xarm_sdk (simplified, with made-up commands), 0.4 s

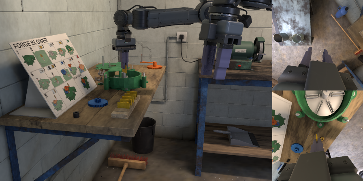R 325 -353 980, 0 0 -100, -99 -13 0, 2. L 260 243 1072, 12 1 -99, 9 -100 0, 39. Base. Camera 631 791 1217, -29 -91 -29, -95 30 0
right.set_servo_cartesian([324.9, -352.7, 979.7, -179.9, 0.2, -82.6])
right.set_gripper_position(16)
left.set_servo_cartesian([260.2, 242.7, 1071.9, -179.9, -7.0, 5.0])
left.set_gripper_position(353)
base.move(0.0, 0.0, 0.0)

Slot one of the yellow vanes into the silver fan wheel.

right.set_servo_cartesian([293.2, -454.3, 980.1, -180.1, -0.3, -101.9])
right.set_gripper_position(3)
left.set_servo_cartesian([260.3, 242.3, 1071.7, -179.9, -7.0, 5.0])
base.move(-0.1, -0.1, 0.0)
